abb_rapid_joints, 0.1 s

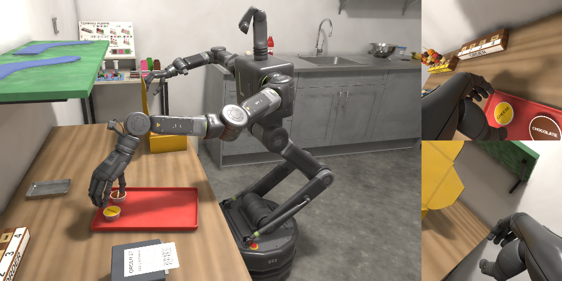R joints 57 94 -54 124 54 -19 38, 496 -335 152, 50 18 -85, 80 28 53, 36, tips 15 21 124, 21 72 125, 4 73 125, -13 73 121, -28 75 109. L joints 85 34 -52 37 40 -68 33, 719 473 75, 0 0 -100, -83 -55 0, 64, tips 15 -7 124, 21 -86 125, 4 -87 126, -12 -87 122, -28 -89 109. Torso joints 207. Base. Camera 668 1261 595, -28 -87 -42, -96 29 2
T_ROB_R: MoveAbsJ [56.9,93.7,-54.4,124.0,54.2,-19.2,37.6], vmax, fine, tool0;
T_ROB_R: g_MoveTo 36.4;
T_ROB_R: Set_thumb [15.3,21.1,124.0];
T_ROB_R: Set_index [20.9,72.3,125.0];
T_ROB_R: Set_middle [3.7,72.9,124.9];
T_ROB_R: Set_ring [-12.9,73.4,121.3];
T_ROB_R: Set_little [-27.7,75.3,109.3];
T_ROB_L: MoveAbsJ [85.2,34.0,-52.1,36.8,39.6,-67.6,32.5], vmax, fine, tool0;
T_ROB_L: g_MoveTo 64.3;
T_ROB_L: Set_thumb [15.2,-7.3,124.5];
T_ROB_L: Set_index [21.3,-86.5,125.3];
T_ROB_L: Set_middle [4.0,-86.6,125.7];
T_ROB_L: Set_ring [-12.5,-86.6,121.7];
T_ROB_L: Set_little [-27.6,-88.9,109.0];
Set_torso [206.6];
Set_base [0.0,0.0,0.0];

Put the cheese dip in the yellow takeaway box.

T_ROB_R: MoveAbsJ [56.9,93.6,-54.4,124.0,54.3,-19.3,37.5], vmax, fine, tool0;
T_ROB_R: g_MoveTo 36.5;
T_ROB_R: Set_thumb [15.2,20.2,123.9];
T_ROB_R: Set_index [21.0,72.9,125.0];
T_ROB_R: Set_middle [3.7,73.1,125.0];
T_ROB_R: Set_ring [-12.9,73.6,121.3];
T_ROB_R: Set_little [-27.2,75.2,109.2];
T_ROB_L: MoveAbsJ [83.5,34.2,-52.0,37.2,39.4,-66.3,33.1], vmax, fine, tool0;
T_ROB_L: g_MoveTo 64.2;
T_ROB_L: Set_thumb [15.3,-7.4,124.5];
T_ROB_L: Set_index [21.2,-86.4,125.6];
T_ROB_L: Set_middle [4.1,-86.2,125.7];
T_ROB_L: Set_ring [-12.4,-86.8,121.7];
T_ROB_L: Set_little [-27.3,-89.8,108.6];
